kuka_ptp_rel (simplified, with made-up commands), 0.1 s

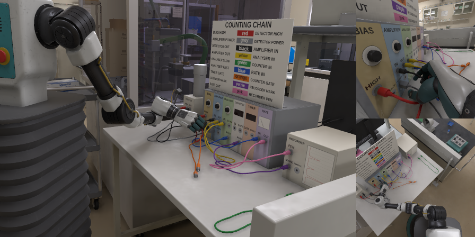R joints 27 9 51 -61 -86 149, 497 -495 863, 37 -65 -67, -67 -69 29, 16, tips 15 24 124, 16 67 125, 6 44 77, -10 40 68, -21 39 59. Torso joints 380. Base. Camera -768 -720 1266, 93 25 -27, 27 -96 3

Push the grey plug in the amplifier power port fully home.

PTP_REL {A1 -1.17, A2 -0.33, A3 3.83, A4 -0.18, A5 -1.54, A6 -2.21}
GRIP(13.3)
SET_ring({ring_x 0.0, ring_y -0.1, ring_z -1.8})
